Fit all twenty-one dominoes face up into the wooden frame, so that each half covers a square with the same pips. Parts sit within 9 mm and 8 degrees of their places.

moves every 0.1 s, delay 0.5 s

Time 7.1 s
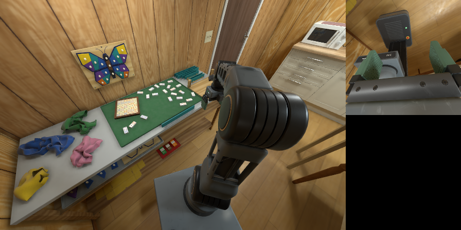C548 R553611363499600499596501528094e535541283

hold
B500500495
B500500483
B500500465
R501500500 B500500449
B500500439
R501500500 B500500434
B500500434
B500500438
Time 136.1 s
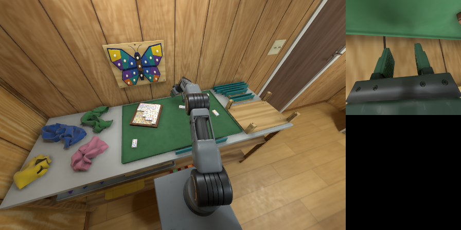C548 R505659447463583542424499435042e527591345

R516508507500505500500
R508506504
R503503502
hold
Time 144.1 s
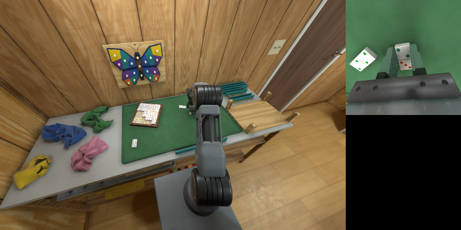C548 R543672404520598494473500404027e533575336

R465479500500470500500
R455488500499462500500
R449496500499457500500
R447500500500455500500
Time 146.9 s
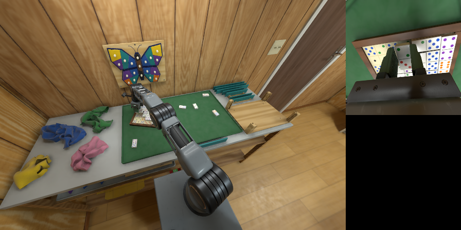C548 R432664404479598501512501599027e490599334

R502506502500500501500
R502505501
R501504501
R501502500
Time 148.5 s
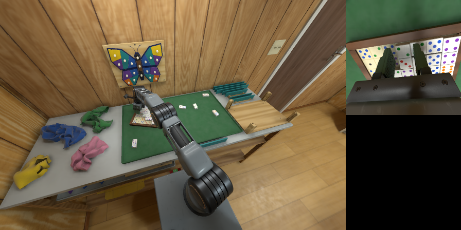C548 R433668405475597502512501599038e491599335

R504497463500497496500
R505500453499496495500
R505501447499495494500
R505501445500494494500
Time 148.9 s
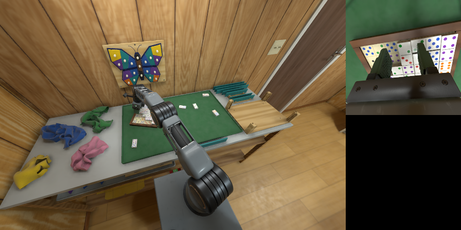C548 R433664404476597502512501599055e491596334

R505501444500494494500
R505502444499495494500
R505503445499495494500
R505505450500495494500
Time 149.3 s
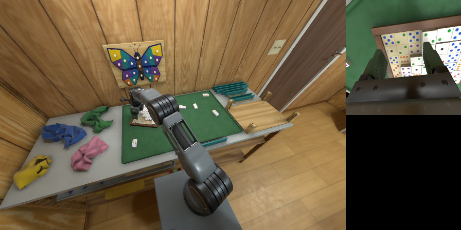C548 R435662385482598500506501600071e492575322

R504507456500496494500
R503508465499497496500
R503508474499497497500
R502507484500498498500
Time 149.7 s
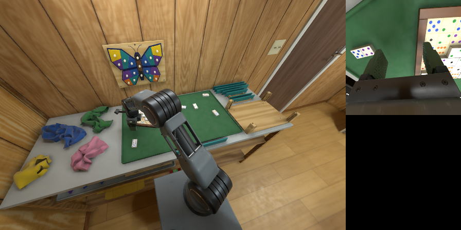C548 R437662361491600499498501600071e492564310

R501505491
R500503496
hold
R500500500
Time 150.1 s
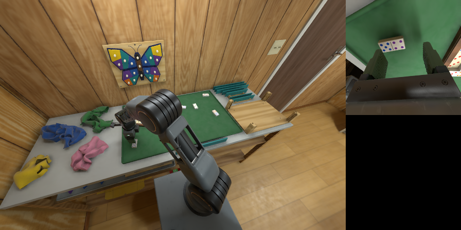C548 R439665343498600499492501600071e492560303

hold
R500501500500500500496
R500506500
R500511500
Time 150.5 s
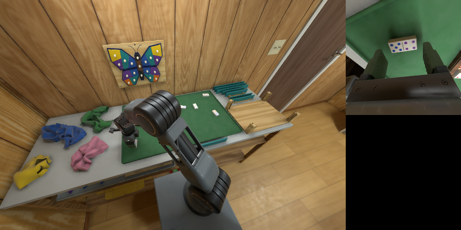C548 R439667339500600499490501600071e491560302

R500513500500500499500
R500510500
R499506500
R500504500500500500482
hold
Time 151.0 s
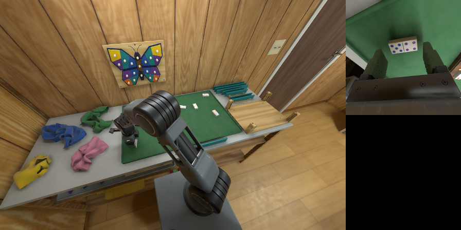C548 R439669339500600499491501600071e490561303

hold
hold
R500499500
R500492500
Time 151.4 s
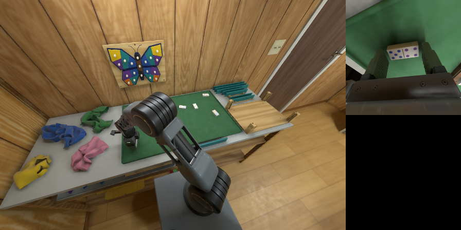C548 R439672339501600499491501600067e488563304

R500484501500501500490
R500478506500505500500
R499476514500512500500
R498479524500521500500
R498484532500529500500
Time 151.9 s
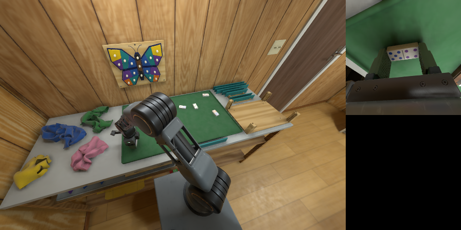C548 R439672339501600499490501600056e489562303

R497491541500536500500
R497497546500541501500
R497500549500543501500
R496501549500544500500
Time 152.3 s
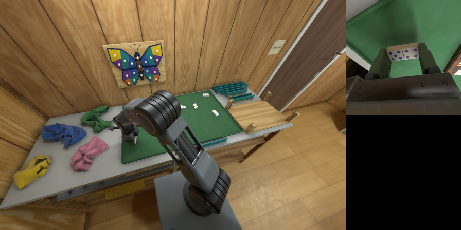C548 R439663344501600499504501600056e492560304

R496501549501544500500
R497502548501543500500
R497504544500539500500
R497506539500535500500
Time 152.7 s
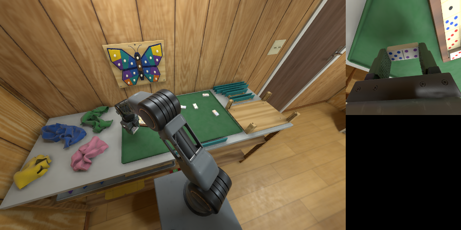C548 R438660362500600499557501582056e490567313

R497507531501528500500
R498506523501520501500
R499505515501513501500
R499504508500507500500
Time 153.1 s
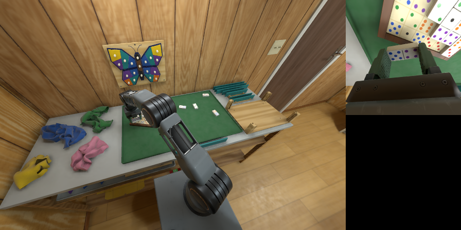C548 R436661383500600499595500530056e488582325

R499502503500503500500
hold
hold
hold
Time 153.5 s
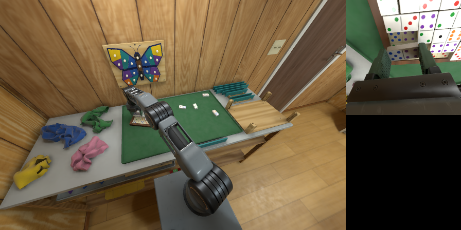C548 R435664395499600499600500492056e487596331

R500505500
R500509500
R501509501500500499500
R502506502
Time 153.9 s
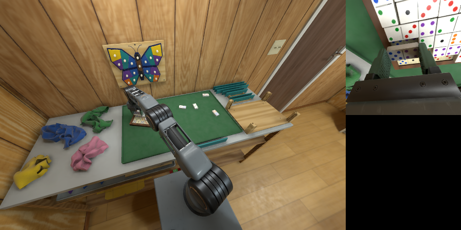C548 R435664397499600499599501488056e486598331

R502504501
R501503501
R500502500
R500501500500500500511
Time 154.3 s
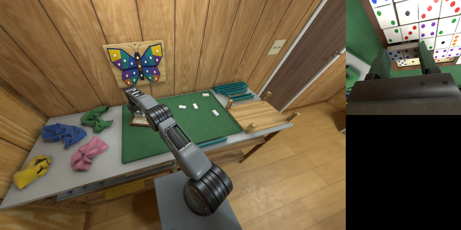C548 R435667397500600499599500488056e486599332

R500500500
hold
hold
R500499500
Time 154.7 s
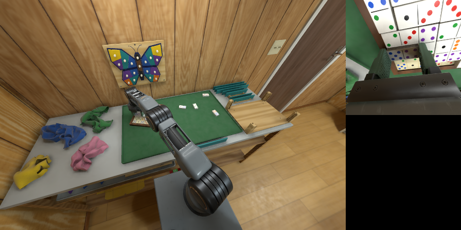C548 R436669397500600499599500488056e486600332

R500494500
R502489501500500500504
R508484503499504501500
R516482507497510501500
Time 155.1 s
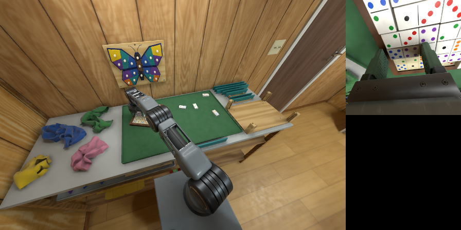C548 R436669397500600499599500488067e486600332

R527487513495517501500
R537495518493522502500
R547499523491528504500
R554499526491532505500
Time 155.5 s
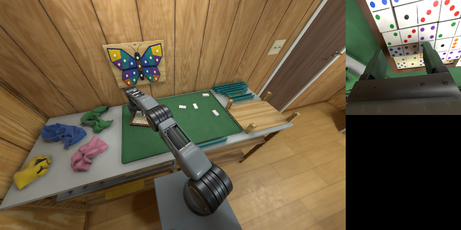C548 R436666398500600499599500487071e487598332

R557499527491534506500
R556498526492534507500
R556498526493534508500
R556498527494534509500
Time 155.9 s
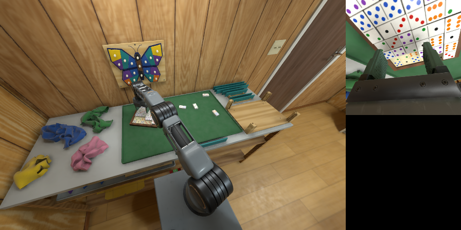C548 R449661404496599491592500460071e496598337

R556498527496534510500
R556499527497534510500
R557498527499534511500
R556499527500534511500
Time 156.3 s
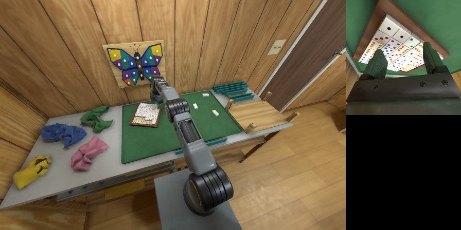C548 R471661414482597484565500424071e508599343

R556498526501534510500
R556499527503534510500
R556499527505534510500
R556498527506534509500
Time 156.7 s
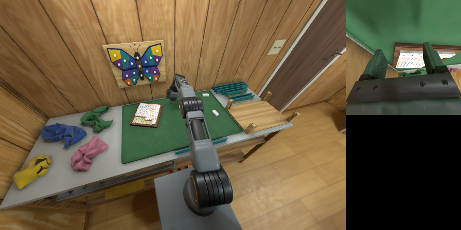C548 R496660426461592492517499401071e524599347

R556498527507534508500
R556499527508534507500
R556500527509534506500
R555502527509534505500
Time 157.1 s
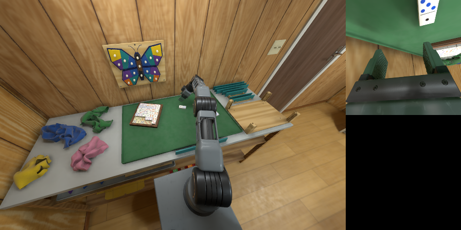C548 R524659440449583522459499409071e542598346

R550504525509532504500
R544506522509528502500
R534507517508522501500
R524509513506516500500
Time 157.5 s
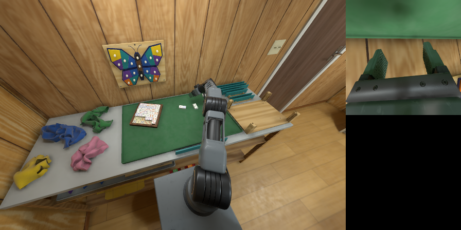C548 R549659452459573555419499441071e551598345

R515508509503510499500
R508505506502505499500
R503502503
R500501501500501500500
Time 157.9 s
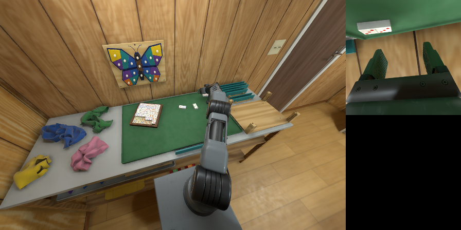C548 R570661461486563576402498483071e555605345

hold
hold
R500507500500499500496
R500513500
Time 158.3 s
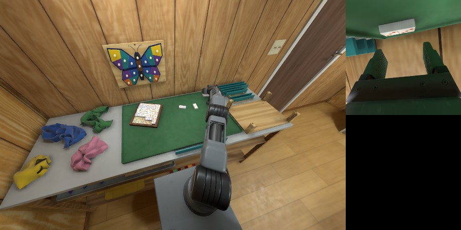C548 R577664465496559580400499496071e555611346

R500514500
R500509500
R500507500
R500504500500500500482
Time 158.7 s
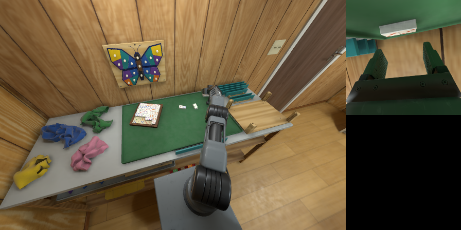C548 R576664465497560580400499497071e555611346

hold
hold
hold
R500499500
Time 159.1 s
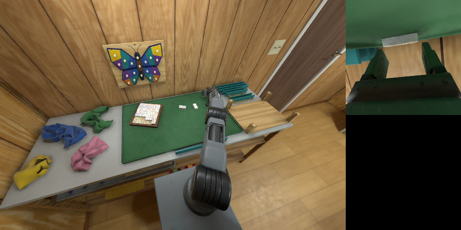C548 R577669465496560580400499496067e555617346

R500492500
R499483500500500499490
R496476497499496496500
R491474494497491492500
R484472489495485485500
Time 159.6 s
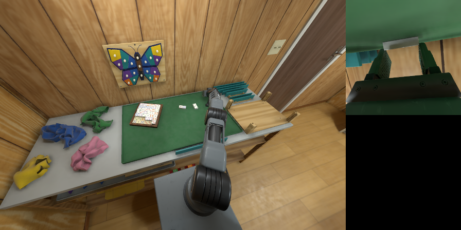C548 R576670465496560580400499496056e555617346

R478474485494479479500
R473482482493473475500
R470492479492469472500
R468497478492467471500
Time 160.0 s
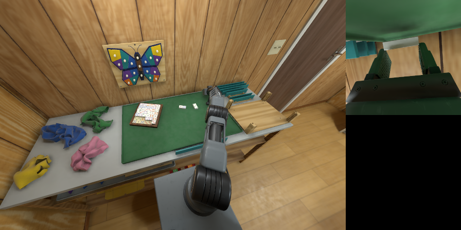C548 R575662464495561579400503492056e554607346

R468498478493466471500
R468500479493465471500
R468502479493464472500
R468503478494463473500
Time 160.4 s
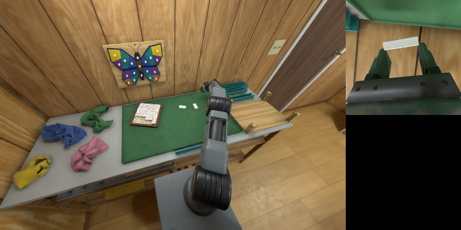C548 R565653457491570571416532457056e550591343

R468504478494463473500
R468504478494463473500
R468505479494462474500
R468506478494461475500
